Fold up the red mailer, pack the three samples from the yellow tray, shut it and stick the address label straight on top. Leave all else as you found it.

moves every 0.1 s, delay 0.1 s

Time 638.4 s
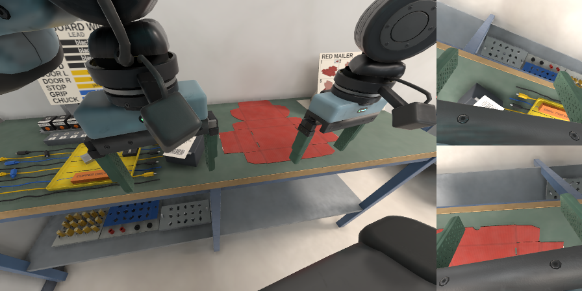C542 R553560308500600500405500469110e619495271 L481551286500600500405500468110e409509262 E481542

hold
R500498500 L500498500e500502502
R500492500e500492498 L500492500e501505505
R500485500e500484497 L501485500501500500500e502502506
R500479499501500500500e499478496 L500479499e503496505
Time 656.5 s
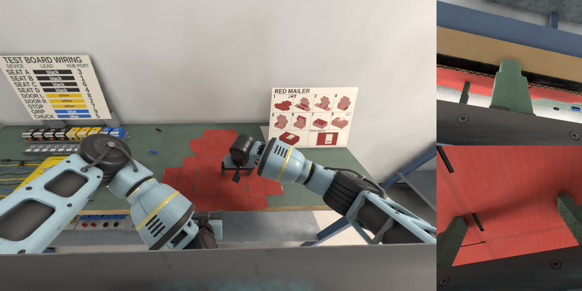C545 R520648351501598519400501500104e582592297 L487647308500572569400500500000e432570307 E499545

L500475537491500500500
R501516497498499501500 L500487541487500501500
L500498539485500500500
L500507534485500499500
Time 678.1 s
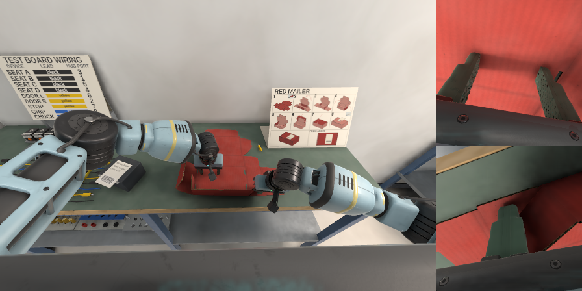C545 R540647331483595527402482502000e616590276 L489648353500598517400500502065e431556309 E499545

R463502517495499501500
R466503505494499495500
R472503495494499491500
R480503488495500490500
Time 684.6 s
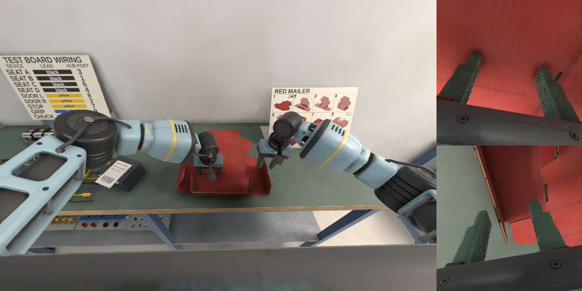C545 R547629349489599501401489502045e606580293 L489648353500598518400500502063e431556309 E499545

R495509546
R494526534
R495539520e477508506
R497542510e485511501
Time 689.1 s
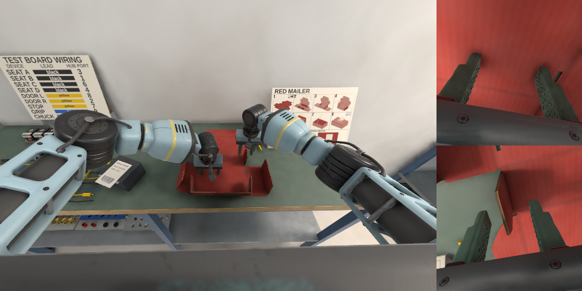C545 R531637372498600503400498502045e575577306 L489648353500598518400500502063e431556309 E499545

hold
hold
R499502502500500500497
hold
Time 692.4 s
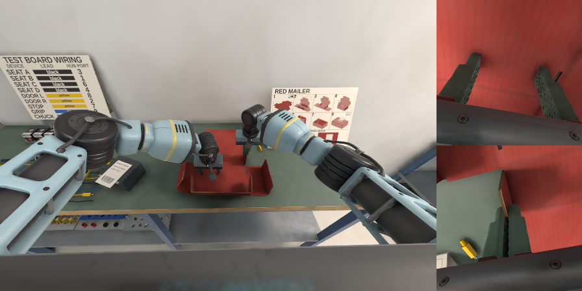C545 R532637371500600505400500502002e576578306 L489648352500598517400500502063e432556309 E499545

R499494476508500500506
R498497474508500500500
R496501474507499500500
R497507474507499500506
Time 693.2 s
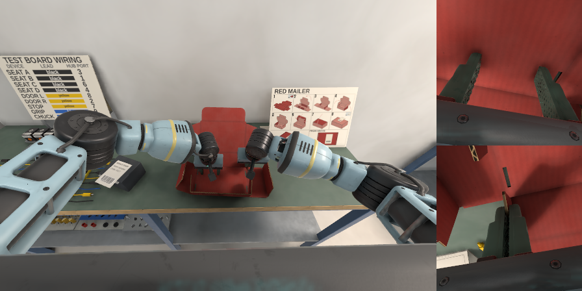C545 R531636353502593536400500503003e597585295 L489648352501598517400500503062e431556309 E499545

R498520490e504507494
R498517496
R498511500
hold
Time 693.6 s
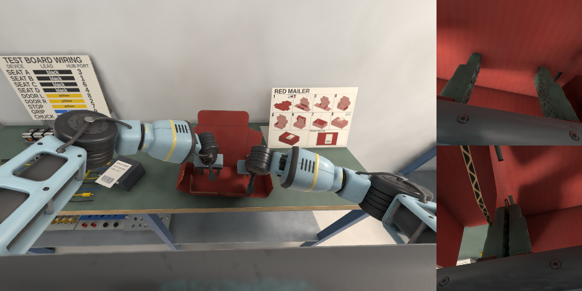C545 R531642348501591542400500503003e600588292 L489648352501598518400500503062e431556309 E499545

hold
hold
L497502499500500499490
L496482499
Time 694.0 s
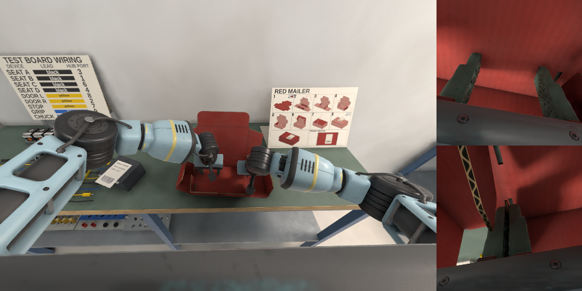C545 R531643348501591541400500502003e600588292 L489648352501598518400500503061e431556309 E499545

L498461501501501499460
L496450501502502499460
L482464498502502500462
L469481500
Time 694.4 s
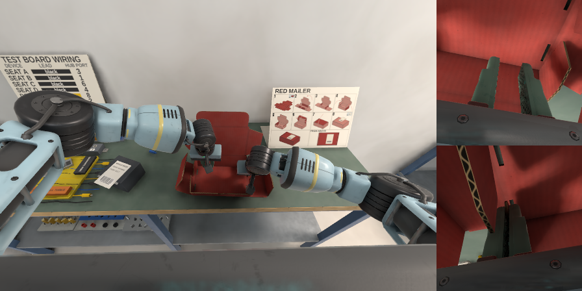C545 R531643348501591540400500502003e600588291 L487631351502598521400501505016e425546308 E499545

L466500501500500500500e474493494
L472513501500500500500
L485521499
L496522499500500500500
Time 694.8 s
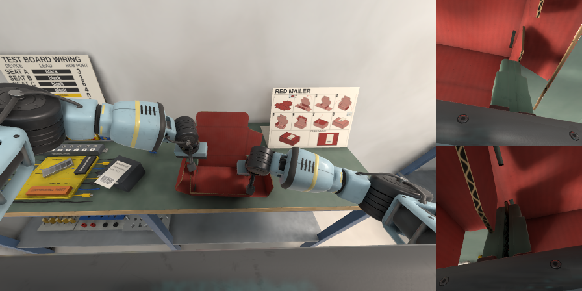C545 R531643347501591540400500502003e600588291 L474631351502598522400501506000e414542305 E499545

L500517499
L499517499
hold
hold
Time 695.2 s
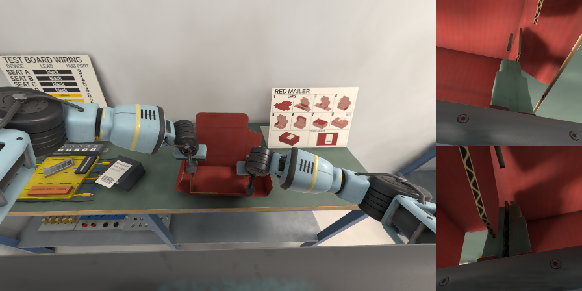C545 R531643348501591541400500502003e600588292 L474633352502597524400501505000e414543306 E499545

R499482497494501500540
R499464493488501500540
R499459491486494500540
R499467489486486498540
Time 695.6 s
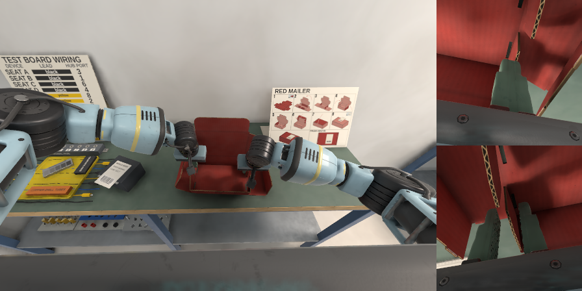C545 R531633345501595531400500501030e600585293 L474634351502597523400501506000e414544306 E499545

R499480490488478496535
R499492491490471496500
R500498491491469496500e501488504
R500499492492469496500
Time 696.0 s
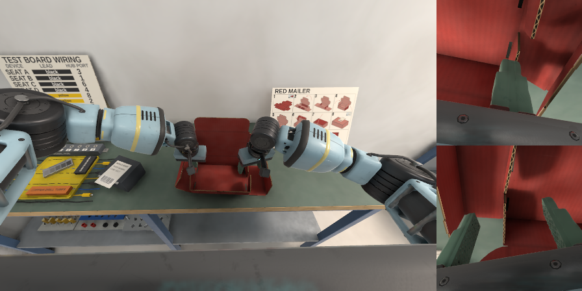C545 R530625340498599515406503465072e600578297 L474634352502597523400501506000e414544306 E499545

R500498492493469497500
R500499491493469497500
R501501494494468497500
R500503497496468497500
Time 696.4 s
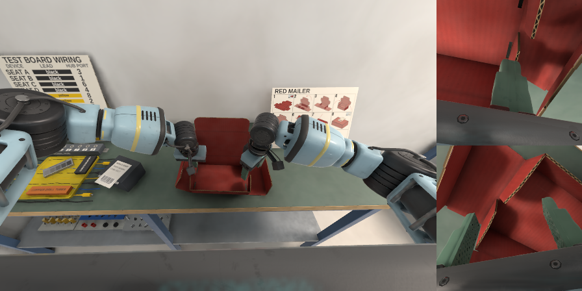C545 R530624336498600503433501426072e600574298 L474634352502597523400501506000e414544306 E499545

R500505499498468498500
R500507500500468499500
R500509501500468500500
R500509501500470500500
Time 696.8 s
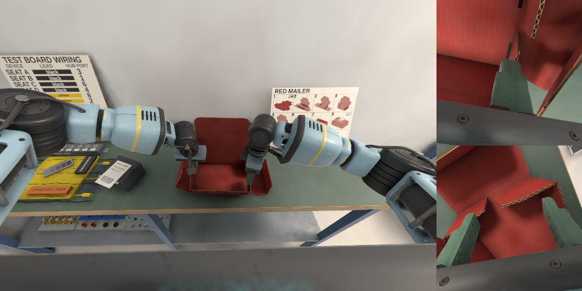C545 R531626335500600500476500403072e599573299 L474634352502597523400501506000e414544306 E499545

R499512501500481500500
R500515502
R500514508
R500510513e495499503
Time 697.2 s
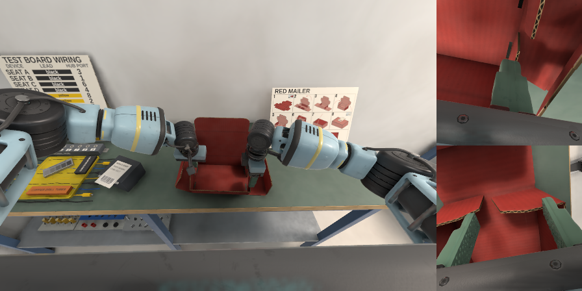C545 R531631336500600500499500400072e598574299 L474634352502597523400501506000e414544306 E499545

R500512515
R501513513
R501515508
R501517503
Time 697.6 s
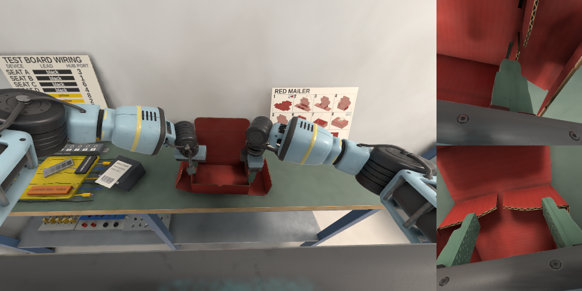C545 R531632342500600499499499400072e596573301 L474634352502597523400501506000e414544306 E499545

hold
R501516501
hold
hold
L504493502498500500540
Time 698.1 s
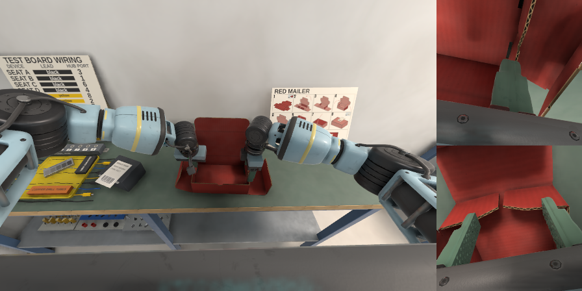C545 R531633343499600498499498400071e595574301 L474634352502597523400501506000e414544307 E499545

L508476503496499500540
L508459503494499500540
L502455501492500499540
L490467499490501494540
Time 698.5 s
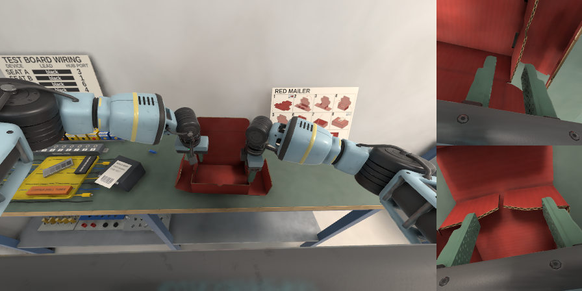C545 R531632342499600499499499400072e595574301 L476622352502598517400501505038e414540306 E499545

L480482498489501489540
L476493499490501486540
L477500499492501485526
L482513498494501484500
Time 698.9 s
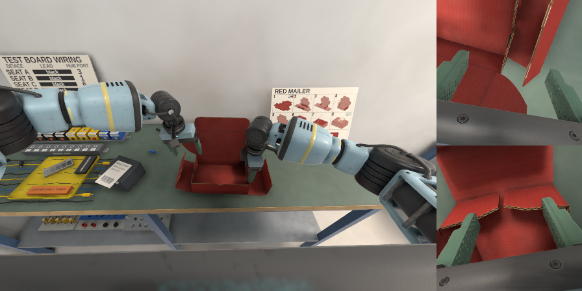C545 R531632342500600499499499400072e595574301 L468614351519598503402519505095e403539302 E499545

L486525497496500484500
L490531497497500485500e480527489
L493528498498500488500
L496518500499500493500
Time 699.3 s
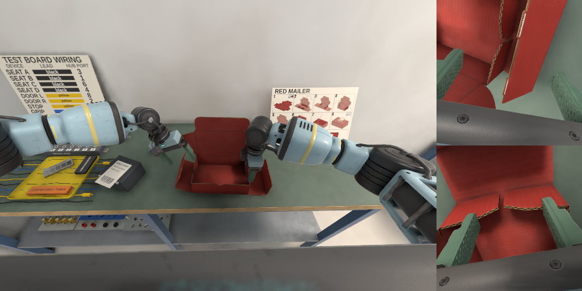C545 R531632342500600499499499400072e596574301 L462624348541591497409541504100e391550296 E499545

hold
hold
hold
hold
hold
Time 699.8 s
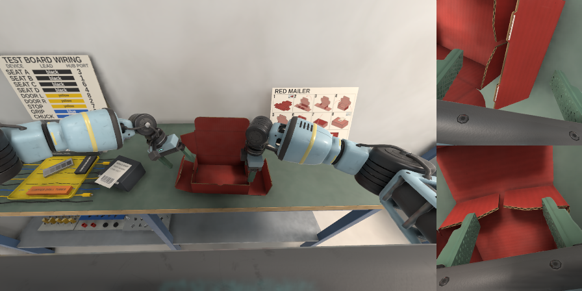C545 R531632342500600499499499400072e595574301 L461627348545589497411545504100e389554295 E499545

L501502502
hold
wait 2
L502511503500500500508
L503522504500500499500
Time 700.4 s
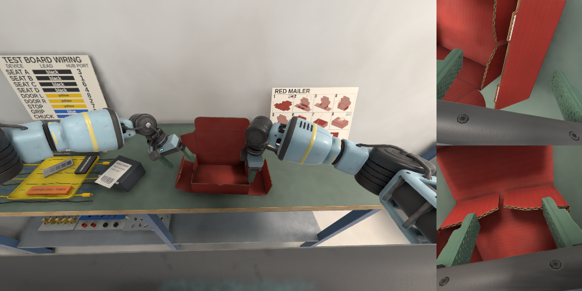C545 R531632342500600499499499400072e595574301 L462627348545589497411545504100e390554295 E499545

L504529504500500498500
L505527505501500498500
L511517504
L515504502
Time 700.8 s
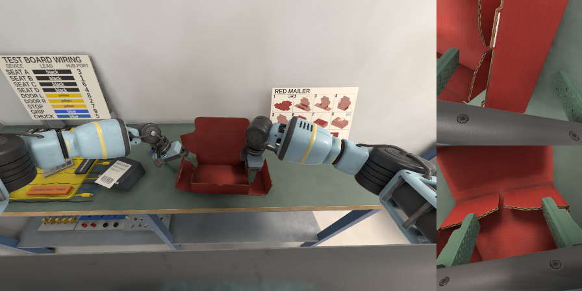C545 R531632342500600499499499400072e595574301 L463637349546589498412546505108e392561296 E499545

L514494501
L511488501499500499500
L510482501499500494500
L512478501499500489500
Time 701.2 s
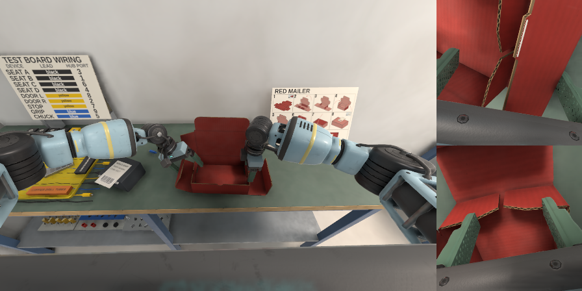C545 R531632342499600499499499400072e595574301 L469635349547588498412547504108e395560298 E499545

L511482501499500488500e493502495
L510487501499500490500
L509491501500500491500
L507493501500500493500
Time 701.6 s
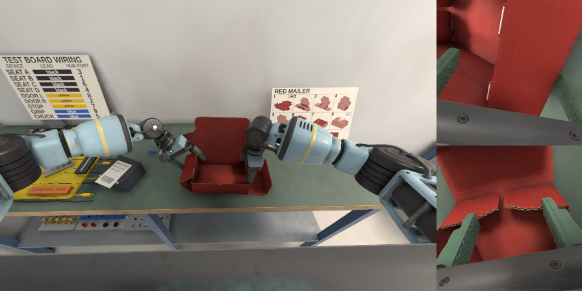C545 R531632342500600499499499400072e595574301 L474627349560580497420560504108e393561296 E499545

L504496502499500496500
hold
hold
hold
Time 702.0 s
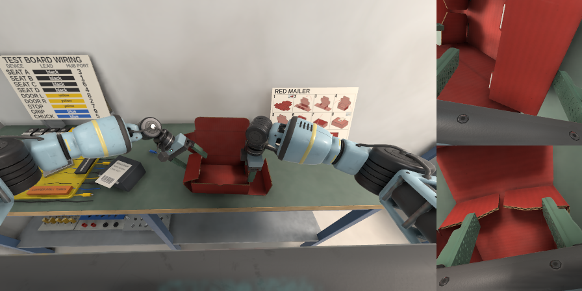C545 R531632342500600499499499400072e595574301 L476625349565576497424565504108e392562295 E499545

L500503502500500500460
L501504502500500500460
L501507501500500500460
L501509501500500500460
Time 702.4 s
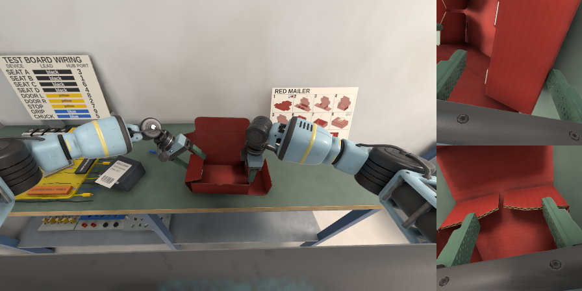C545 R531632342500600499499499400072e595574301 L476626349565576497424565504086e392563295 E499545

L500510501500500500467
L500509502500500501500
L501508502502499506500
L502508502504498512500
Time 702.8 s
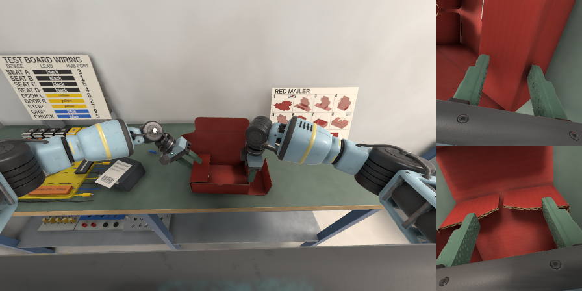C545 R531632342500600499499499400072e595574301 L476629349564577498423564504046e393564295 E499545

L503508502506497515500
L503509501507496516500
L502510501509495516500
L501510502511495515500e515475510
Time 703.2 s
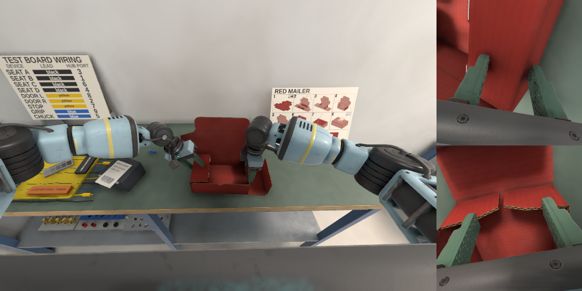C545 R531633342500600499499499400072e595574301 L477632349545589509411544505046e396556299 E499545

L500510502512496514500e517478509
L500510501513496513500
L500510501513496512500
R501517500 L500511502513497512500
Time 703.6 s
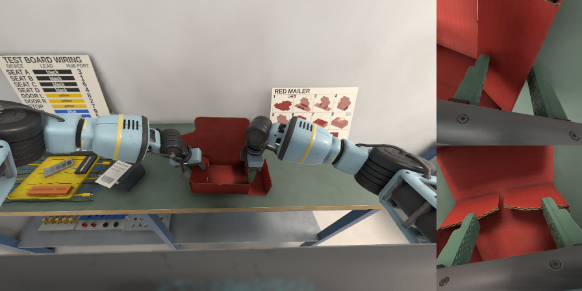C545 R531633342499600499499499400072e595574301 L477636349525592529403524506045e403547303 E499545

L500511502514498512500
L499511502515498511500
L499510502514498510500
L499508502511499508500
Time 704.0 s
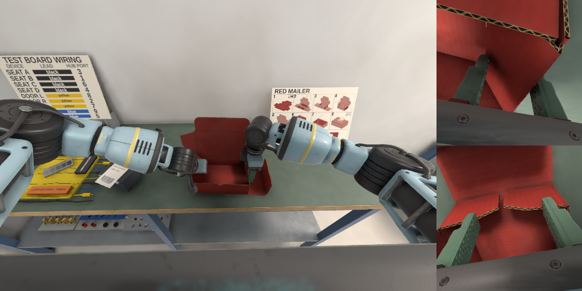C545 R530633342499600498499498400072e595574301 L476640349508587549400506506045e410549305 E499545

L500505502506499504500
hold
L499501502500500501500
hold
